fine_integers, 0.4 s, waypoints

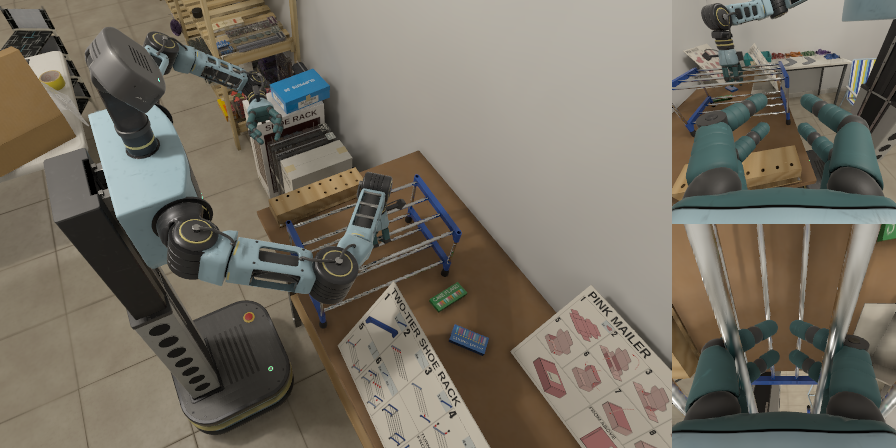R 522 -165 174, 1 0 -100, -4 -100 0, 11, tips 19 -14 125, 19 14 125, -19 13 124, -19 -13 124. L 380 245 286, -17 -98 -11, -98 18 -5, 34, tips 19 25 131, 19 -25 131, -19 -25 131, -19 24 131. Base. Camera 96 -802 1273, 26 53 -81, 89 -45 -1
52168,-16520,17369,-31374,623,-137,1114,1851,-1381,12525,1857,1353,12458,-1857,1315,12411,-1857,-1293,12429,37984,24505,28562,11247,-14110,10660,3364,1867,2467,13108,1857,-2517,13108,-1857,-2492,13126,-1857,2445,13123,0,0,0

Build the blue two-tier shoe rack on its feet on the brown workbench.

52118,-16546,17302,-31393,624,-83,0,1851,21,12090,1857,-979,11518,-1857,-992,11497,-1857,1019,11508,38263,24474,28503,11259,-14093,10643,3385,1867,2509,13069,1857,-2575,13105,-1857,-2481,13130,-1857,2523,13109,-7,19,1
